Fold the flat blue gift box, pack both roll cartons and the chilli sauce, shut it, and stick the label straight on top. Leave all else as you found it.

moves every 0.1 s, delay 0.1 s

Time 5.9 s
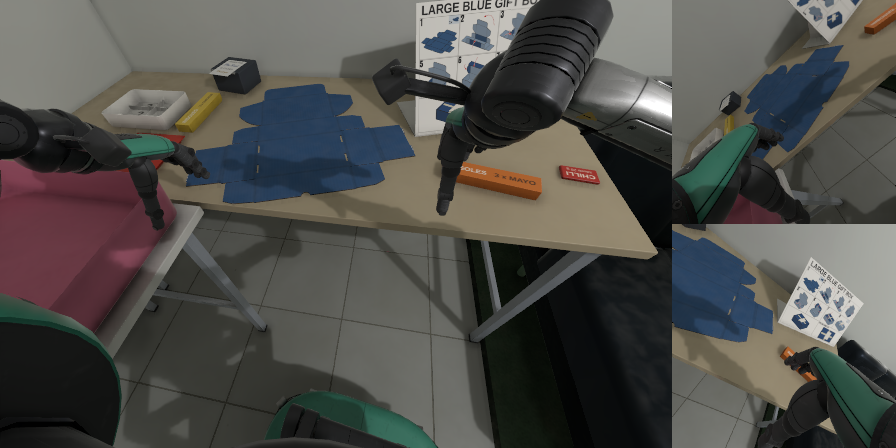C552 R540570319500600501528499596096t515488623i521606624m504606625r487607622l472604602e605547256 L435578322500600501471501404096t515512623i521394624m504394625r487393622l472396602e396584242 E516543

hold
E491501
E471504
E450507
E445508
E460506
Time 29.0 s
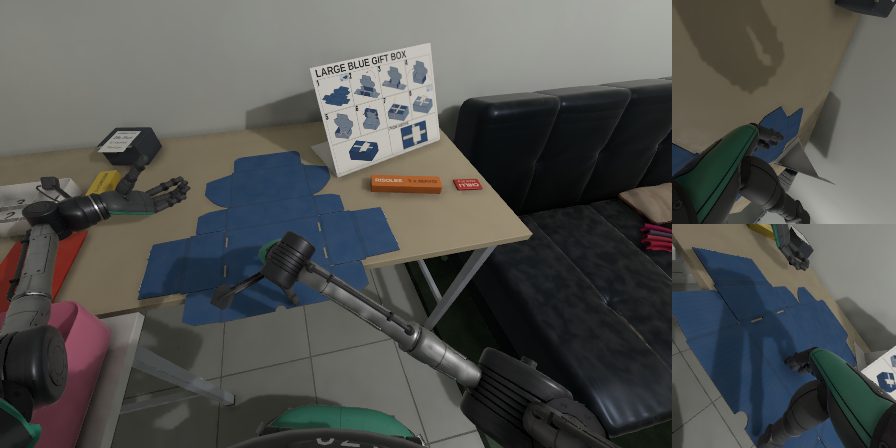C550 R473629316509600502446503584096t515488623i521606624m504605626r487607622l472604602e555599256 L399601372572462558488411456096t515512623i521394624m504394625r487393622l472396602e404586259 E503545

Rm500504500 L500500501e483489493
Le484488495
hold
Rm501504500
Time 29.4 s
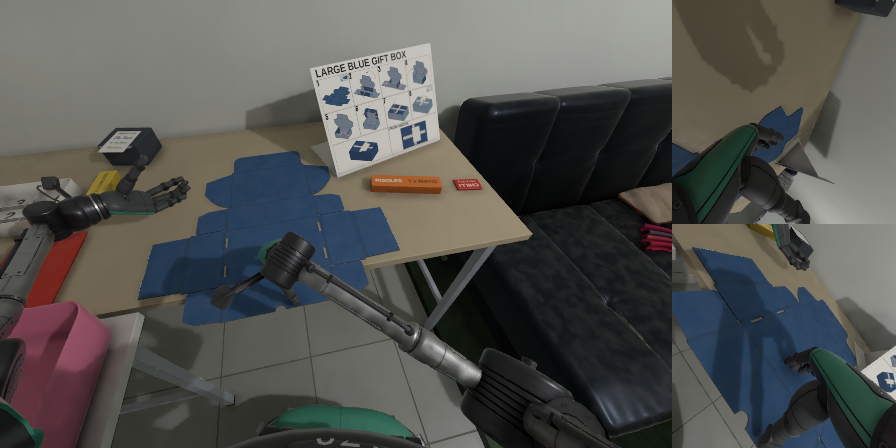C550 R473629316509600502446503584096t515488623i521606624m504606626r487607622l472604602e555599256 L399601372572462558488411456096t515512623i521394624m504394625r487393622l472396602e399582257 E503545

hold
hold
R501505499504500500500m501505499 L500504501
R501506497510500501500 L499507501
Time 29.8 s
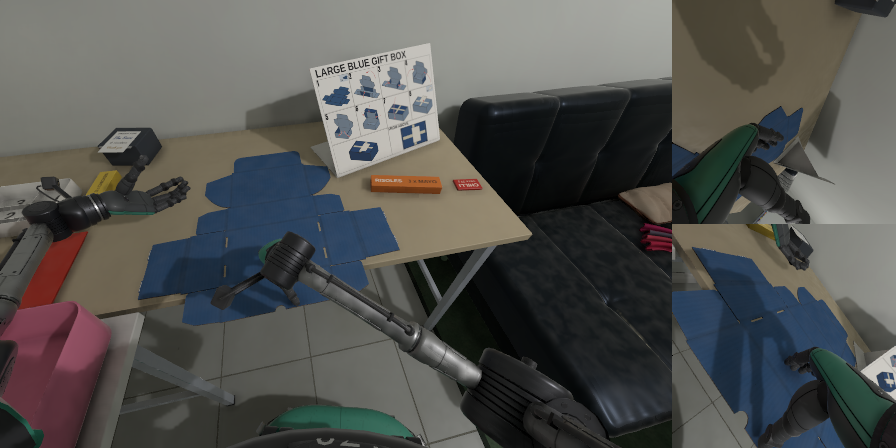C550 R473629316509600504446501584096t515488623i521606624m504606626r487607622l472604602e556599255 L399602372572462558488411456096t515512623i521394624m504394625r487393622l472396602e399582257 E503545

R501505496513500502500m500504499 L499509501
R501502496514500502500m499500500 L499508500
R502502496515500503500m499497500 L500508500
R502502497515500503500 L500508500
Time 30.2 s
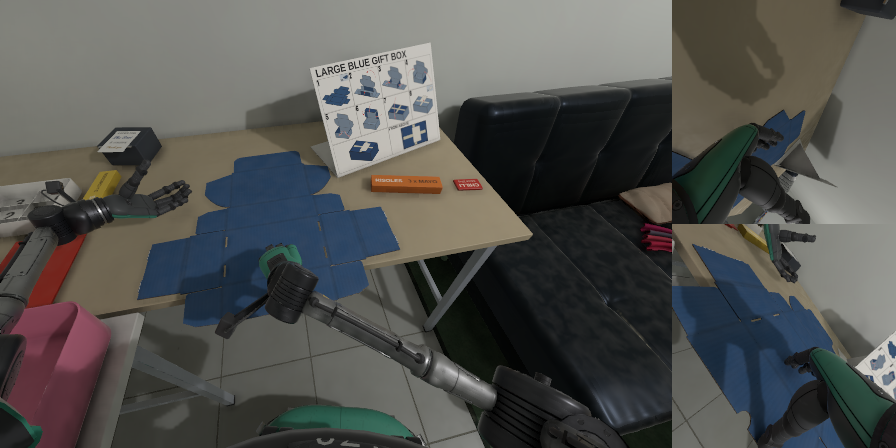C550 R473630315505597524447482583096t515487623i521606624m504609625r487607622l472604602e562602250 L398605372572462558488411456096t515512623i521394624m504394625r487393622l472396602e400582258 E503545

R501503497515500503500m500497500 L500508501
R501503497514500503500 L500508501
R501502498509500502500 L500505500
R501501499504500501500t501502500
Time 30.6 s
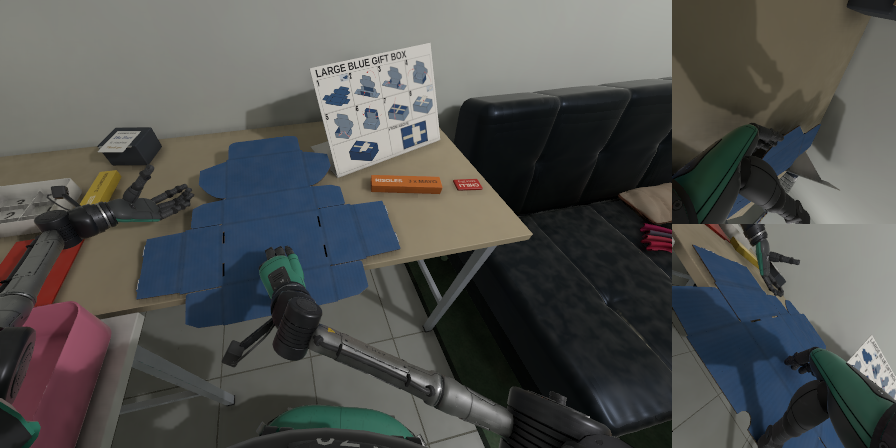C550 R473631315502591541448466578096t515487623i521606624m504606625r487607622l472604602e565603245 L398608372572462558488411456096t515512623i521394624m504394625r487393622l472396602e402582260 E503545

hold
Rt501502501
hold
hold
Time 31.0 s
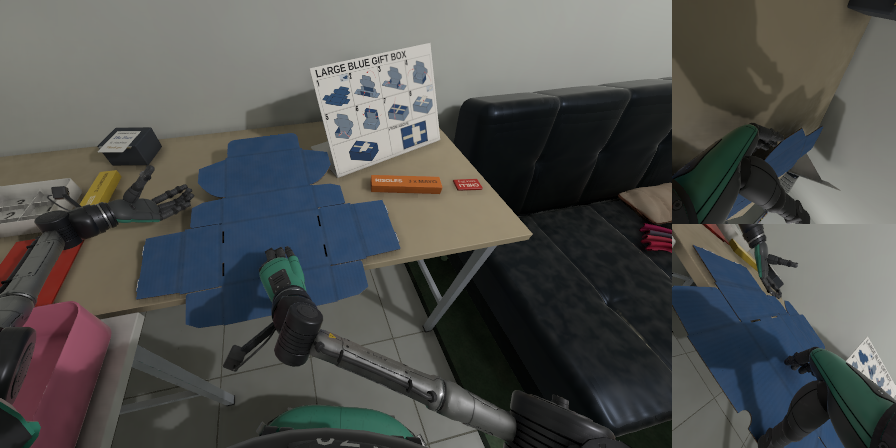C550 R473631315502591541448466578096t515487623i521606624m504606625r487607622l472604602e565603245 L398608372572462558488411456096t515512623i521394624m504394625r487393622l472396602e401582260 E503545

hold
L501500500
hold
hold
hold
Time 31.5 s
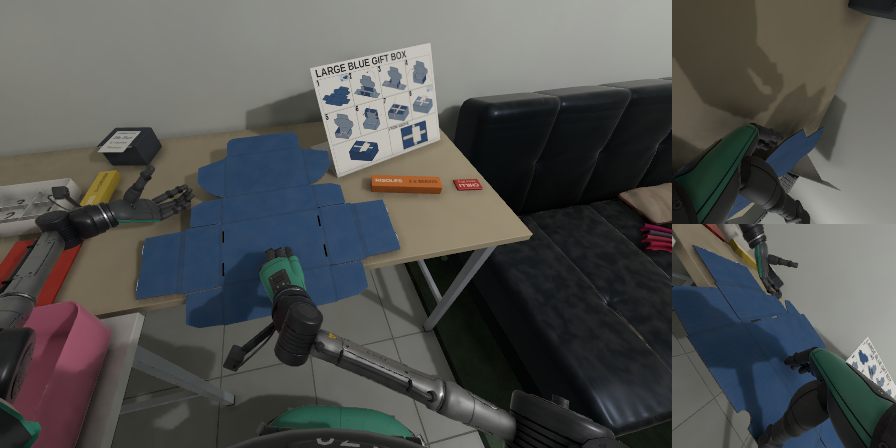C550 R473631315502591541448466578096t515488623i521606624m504606625r487607622l472604602e565603245 L399608372572462558488411456096t515512623i521394624m504394625r487393622l472396602e401582260 E503545

Le496497500
Le492494499
Le490492499
L500499500e491492499
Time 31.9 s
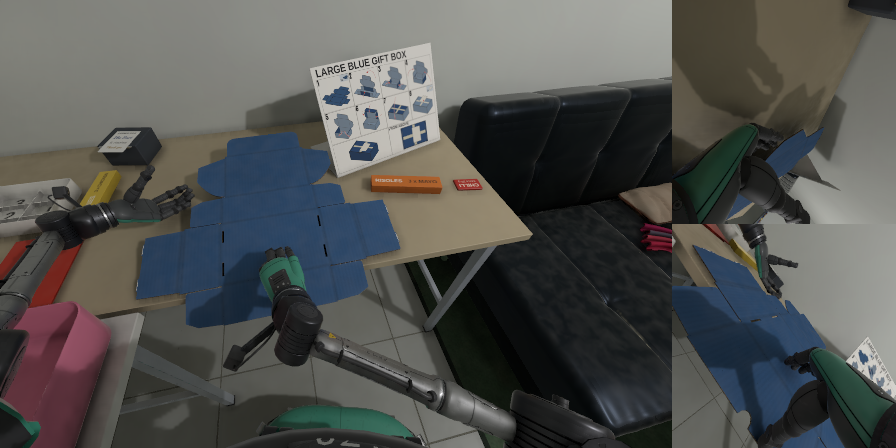C550 R473631315502591541448466578096t515488623i521606624m504606625r487607622l472604602e565603245 L399608372572462558488411456096t515512623i521394624m504394625r487393622l472396602e399580259 E503545

Le491492500
hold
hold
hold
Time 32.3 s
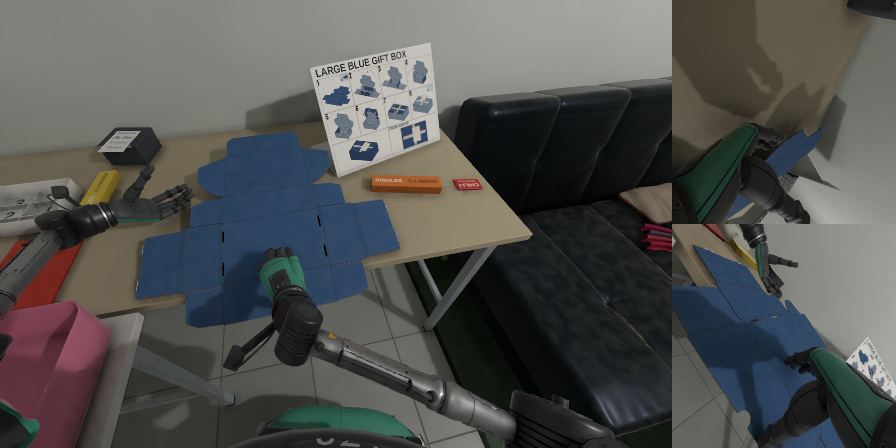C550 R473631315502591541448466578096t515488623i521606624m504606625r487607622l472604602e565603245 L398608372572462558488411456096t515512623i521394624m504394625r487393622l472396602e397578259 E503545

L510509506
L521517512499501500500
R500500502498500500500 L532514519
R501500503495500499500 L536505522500500500500
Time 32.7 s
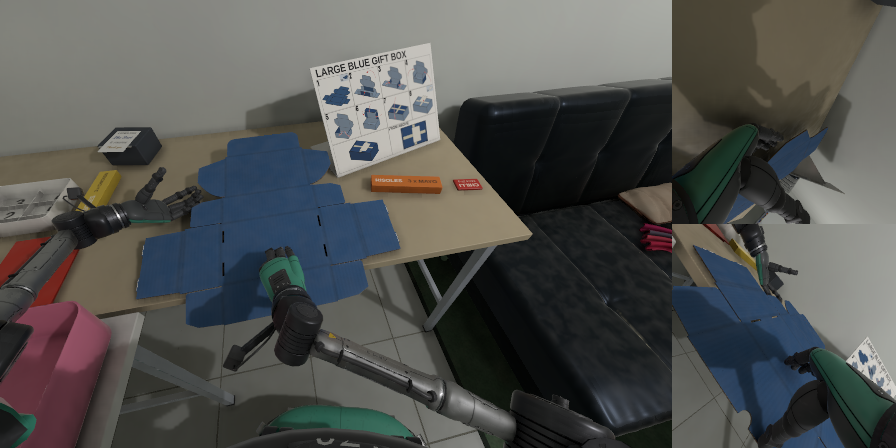C550 R473631315502591540448467578096t515488623i521606624m504606625r487607622l472604602e565603245 L406613376572462558488411457096t515512623i521394624m504394625r487393622l472396602e402579264 E503545

R500499503489500498500e495496512 L536497519503501500500e509504507
R500499504485500497500t501502500 L530490512506502501500e505503503
R499498505482500497500 L517483500512504503500
R499498504482500496500t500501500 L507477489518506504500
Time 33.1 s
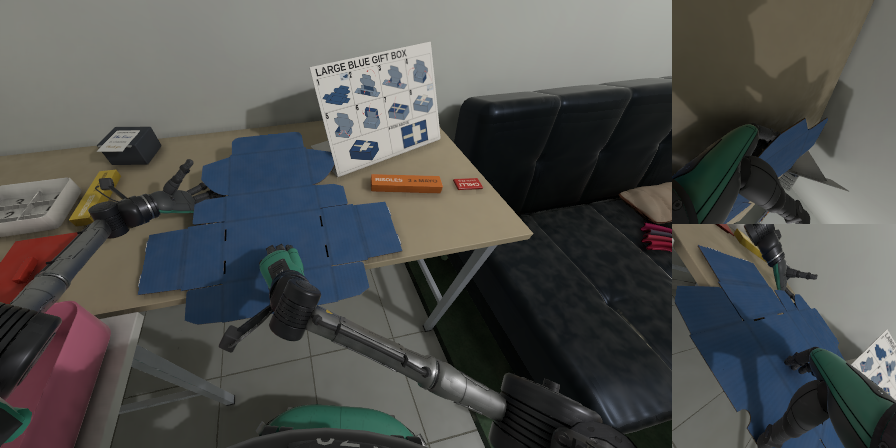C550 R473630315506597522447484583096t516489623i521606624m503606625r487607622l472604602e561601251 L418609381575458552488415449096t515512623i521393624m504394625r487393622l472396602e405581265 E503545

R499500503482500496500t500501500 L502478484522507504500
R499502503483500496500t499499500m501500501 L501480484525507503500
R500504502488500497500 L502484483528508504500i500502501
Rm503501502 L503483481530508506500m500502500
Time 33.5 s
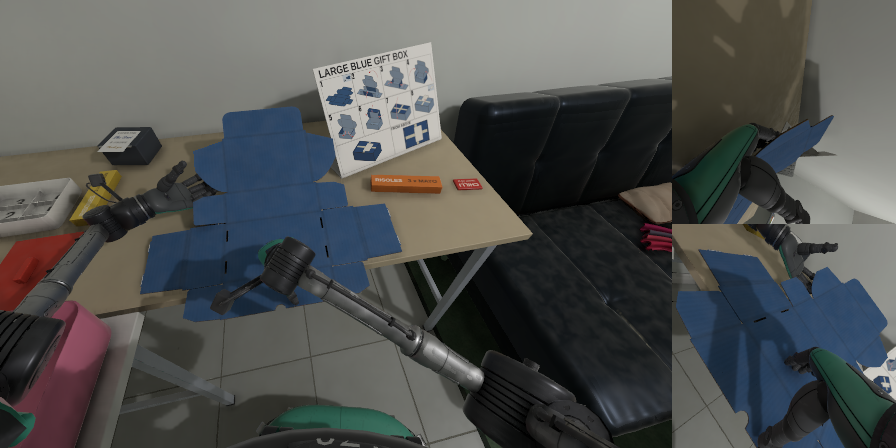C550 R473628317509600503447502585096t516488623i521606624m502605624r487607622l472604602e555599256 L419601373582450528486436424096t515512623i521393624m504392625r487393622l472396602e407582266 E503545

L504481476531508509500i500503501m500503500
Rm503502502 L505479471530509512500
Rm503503502 L505479466528511516500i500503501
L506480462526511519500i500503501m501502501
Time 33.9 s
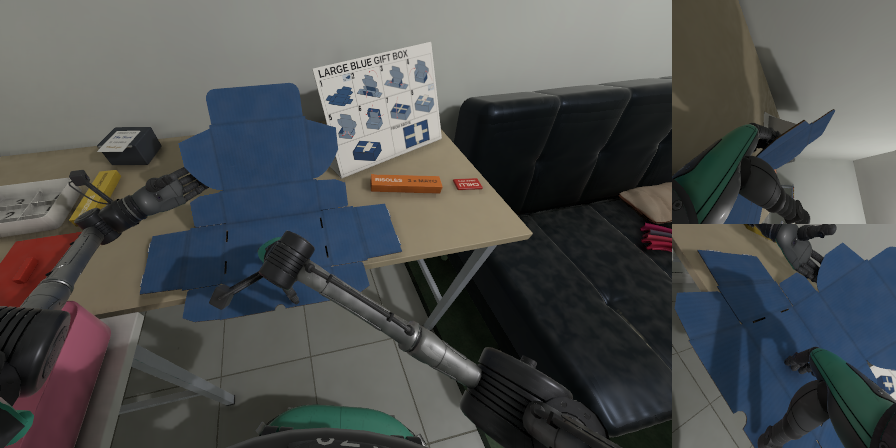C550 R473628317509600503447502585096t515488623i521606624m503605625r487607622l472604602e555599256 L421593360591460497483470406096t515512623i521394624m504393625r487393622l472396602e405582265 E503545

Rm503503501 L507483457523512521500e475498468
L508487454521512523500e472495464
R500506498497499499500 L509493452521511524500e474493461
Rm502503500 L509500452523509523500e477493458
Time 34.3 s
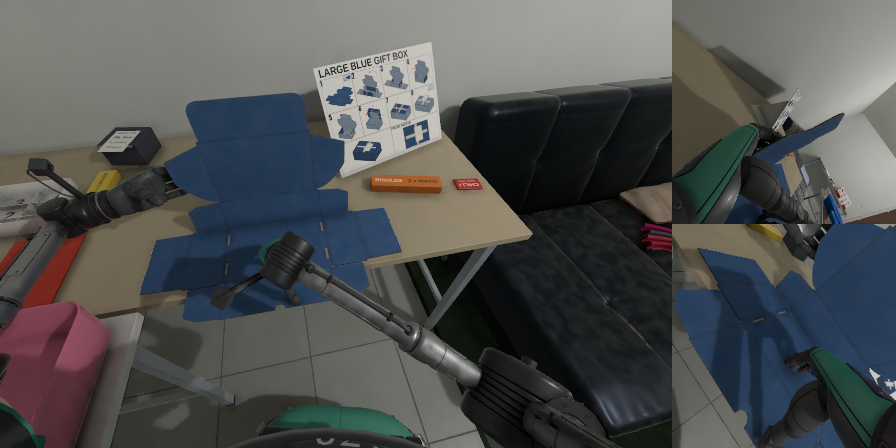C550 R473629316509600502447503585096t515488623i521606624m504606626r487607622l472604602e555599256 L424589341597496475474493404096t515512623i521396625m504393625r487393621l472396602e395581250 E503545

L510507452524507522500i500499500e481494455
R500505499 L510513453524505520500i500498499
L508516460521504516500
L507517467517503513500r500501500
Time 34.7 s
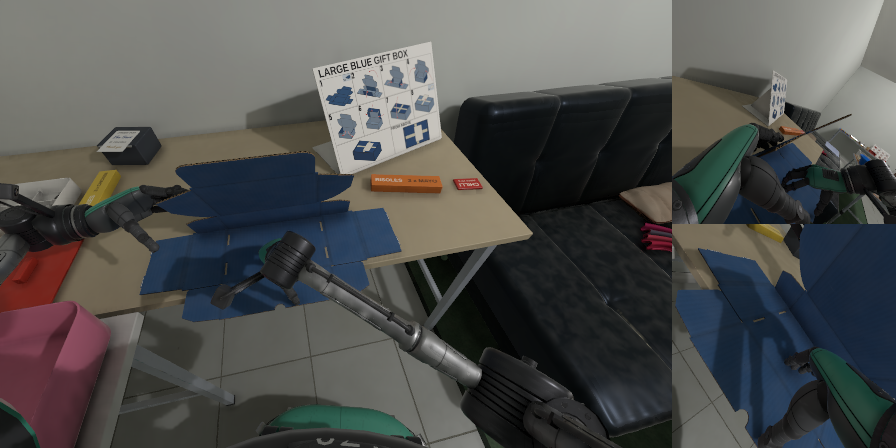C550 R473629316509600502446503584096t515488623i521606624m504607626r487607622l472604602e555599256 L428595322591533473466516407096t515512623i521397625m504394625r487392621l472396602e389579231 E503545

L506518474514502511500m500502500
L505518477513501509500
L504517481510501507500r500502501
L503514485507501505500
